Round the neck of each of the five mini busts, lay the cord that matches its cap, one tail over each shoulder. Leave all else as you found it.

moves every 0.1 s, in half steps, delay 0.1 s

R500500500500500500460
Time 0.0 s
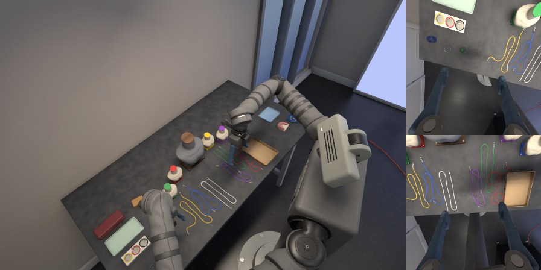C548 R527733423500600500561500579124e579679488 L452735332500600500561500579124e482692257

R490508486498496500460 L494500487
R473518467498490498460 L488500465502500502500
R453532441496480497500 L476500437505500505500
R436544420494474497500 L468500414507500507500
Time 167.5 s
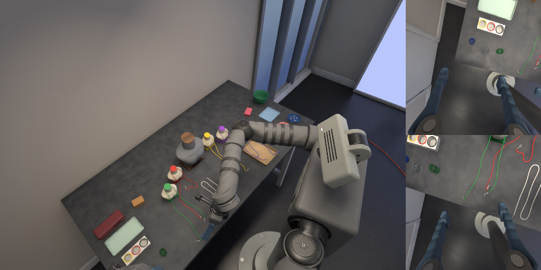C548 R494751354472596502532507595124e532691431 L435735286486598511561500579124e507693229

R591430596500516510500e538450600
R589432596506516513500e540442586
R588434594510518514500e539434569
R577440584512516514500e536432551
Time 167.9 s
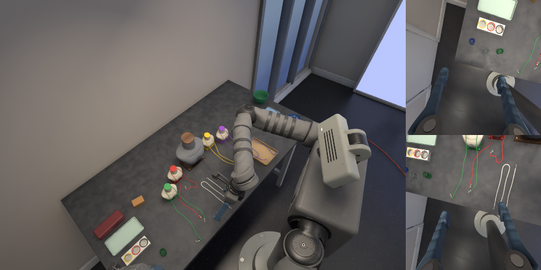C548 R507741367465594506538508592124e538683447 L435735286486598511561500579124e507693229

R565450572514516512500e529434533
R546466550513512508500
hold
R512492512
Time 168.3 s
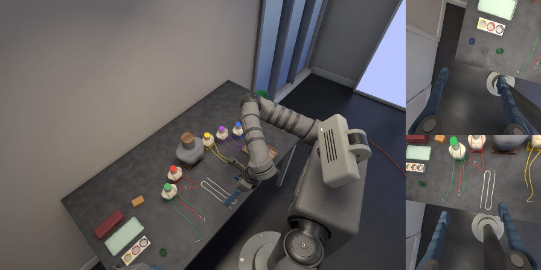C548 R516734377460591514544505590124e542674451 L435735286486598511561500579124e507693229

R503498505
hold
hold
hold
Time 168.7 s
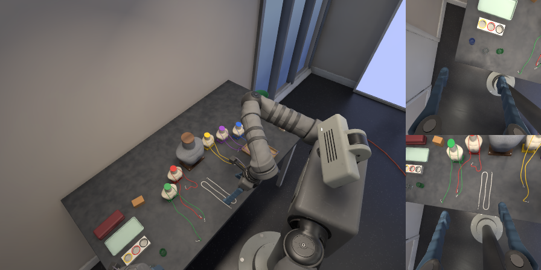C548 R516734377460591515544505589124e542673451 L435735286486598510561500579124e507693229

hold
hold
hold
hold
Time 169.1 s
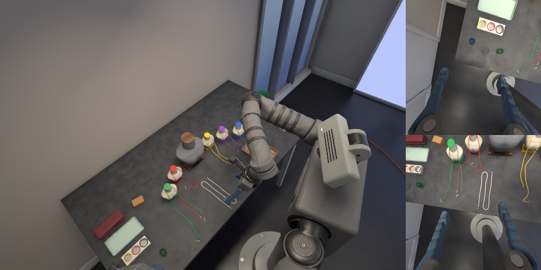C548 R516734377461591515544504589124e542673451 L435735286486598510561500579124e507693229

hold
hold
hold
hold
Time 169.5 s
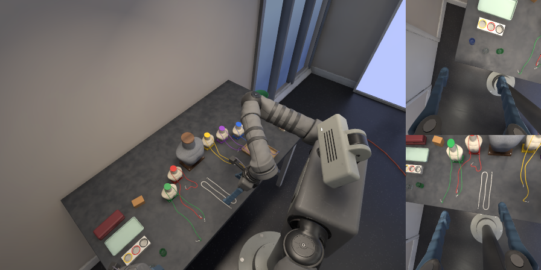C548 R516734377461591515544504589124e542673451 L435735286486598510561500579124e507693229

done
